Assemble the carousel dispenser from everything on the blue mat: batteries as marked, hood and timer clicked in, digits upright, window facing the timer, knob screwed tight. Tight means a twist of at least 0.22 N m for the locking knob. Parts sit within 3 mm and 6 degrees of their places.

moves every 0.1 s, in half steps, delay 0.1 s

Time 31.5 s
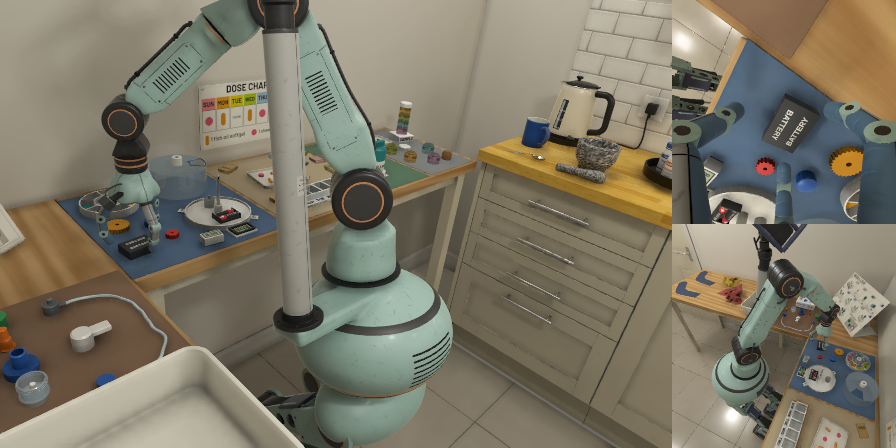C528 R410637477500600500424500566092t500446647i547527647m454527647e477520487

R498512502500496500500t500505500i496498500m504497500
R496524504500492500500
R498524504t500505500i496498500
R500516502t500505500i496498500m504498500
Rt500505500i496497500m505498500
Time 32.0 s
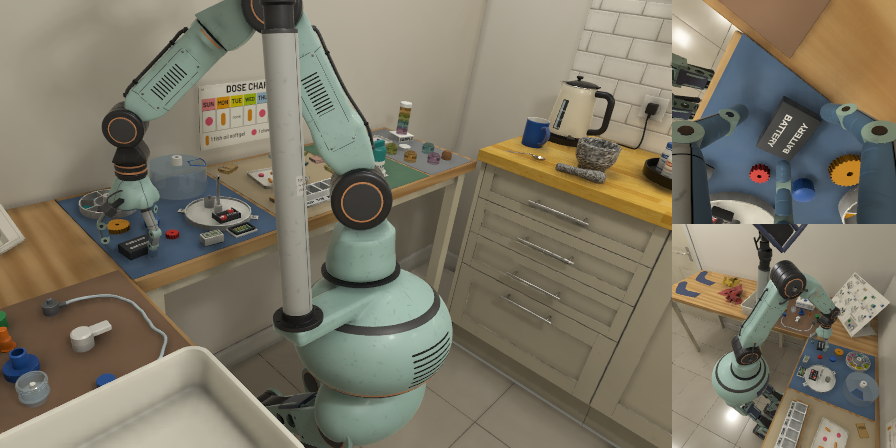C528 R409641477500600500422500563082t500451647i543525647m457524647e474522487

Rt500505500i496497500
Rt500505500i496497500m504498500
Rt500505500i496498500m504497500
Rt500505500i499500500m500499500
R500502500t500505500i500501500
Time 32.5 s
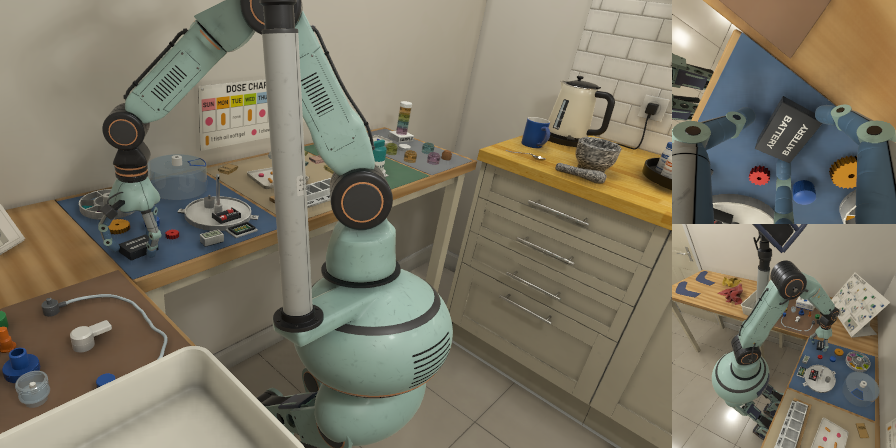C528 R409641477500600500422500563071t500458647i540522647m461522647e474522487

Rt500505500m500501500
R500500500t500505500
Rt500505500
Rt500505500
Rt500505500
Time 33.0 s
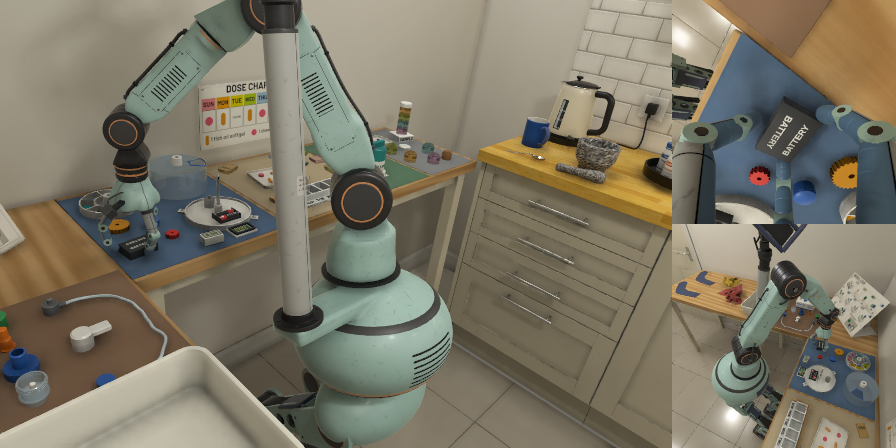C528 R409641477500600500422500563068t500466647i540523647m461522647e474522487

Rt500505500
Rt500505500
Rt500505500
Rt500505500
Rt500505500
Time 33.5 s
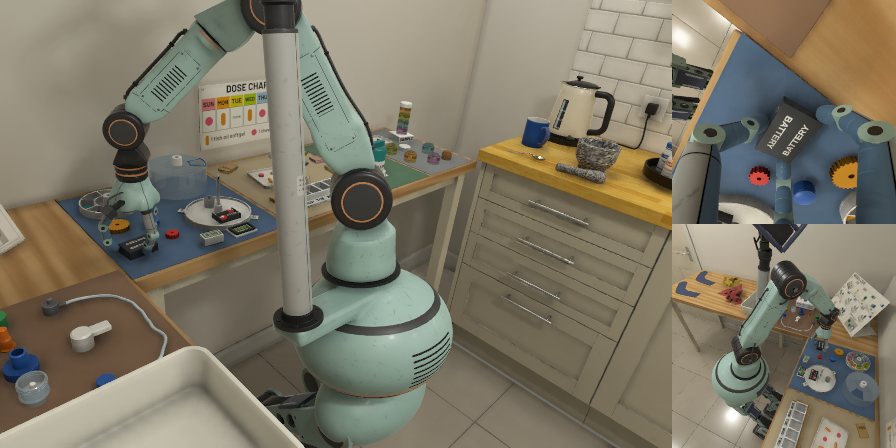C528 R409641477500600500422500563063t500473647i540523647m461522647e474522487

Rt500505498i492496499m508496499
Rt500516492i476486493m524486492
Rt500525486i462478484m538478483
Rt500528484i459477480m541477479
Rm540478480
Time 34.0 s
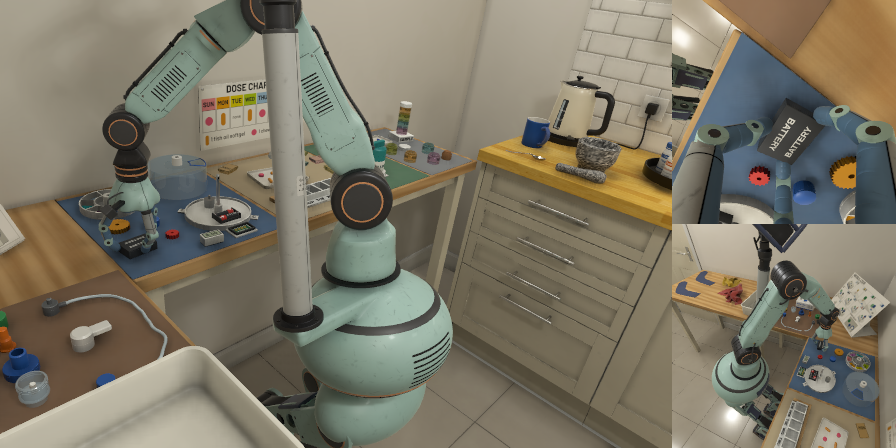C528 R409641477500600500422500563055t500479645i538521646m463520646e474522487

Rt500526485m540479480
R500496500
R504480502
R510462505502500500500
R529458514
R553462527504502502500t500525486i459479481m540479480
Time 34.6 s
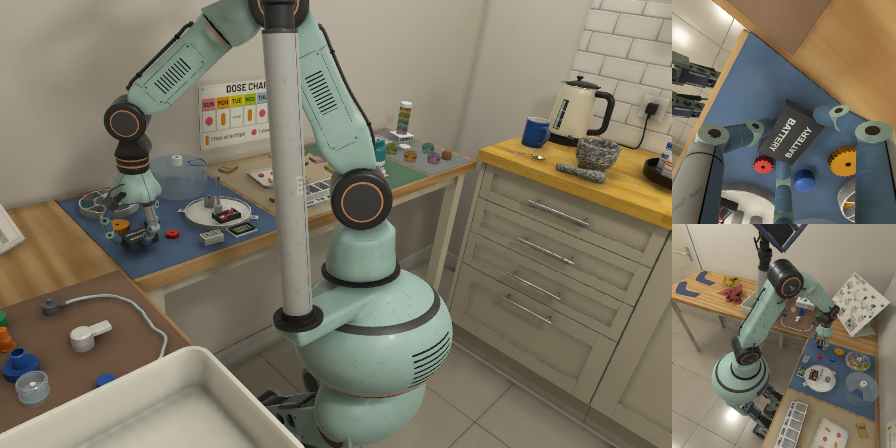C528 R411636478500600501422499563054t500479645i538521646m464520646e477520487

R571474548506506502500
R585484565508506502500
R584488581510506503500
R575490588510506503500
R571494592510508503500i459480480m541480480
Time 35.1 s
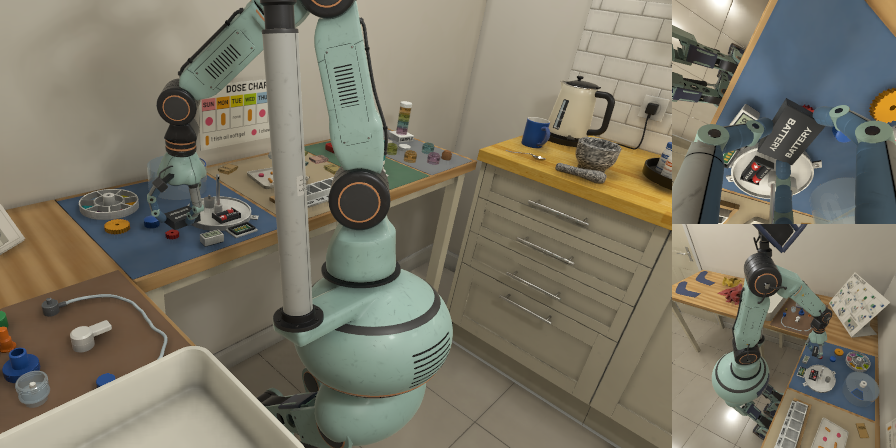C528 R431630495496600507425493566054t500479645i537521646m464520646e498513490

R567496590510506503500
R560502579508504500500
R550512567506504500500
R532522544
R513528519504502500500
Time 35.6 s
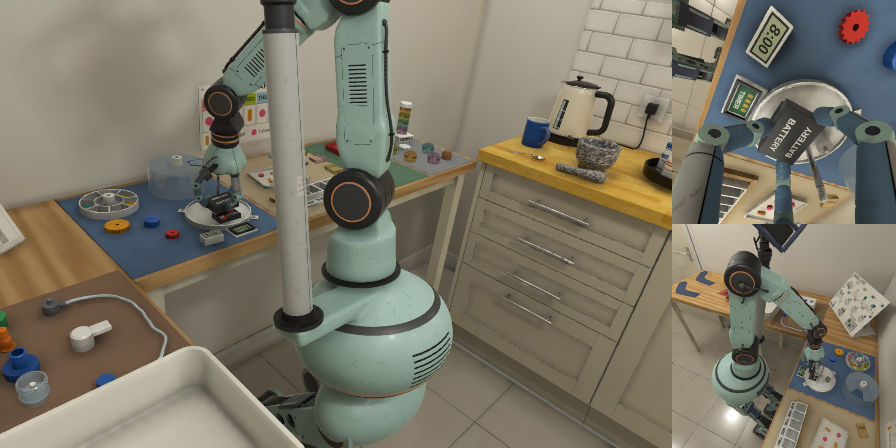C528 R447631516495599513429487569054t500479645i537521646m464520646e511510489

R504520506
hold
R500500500i458480480m542481480
hold
hold
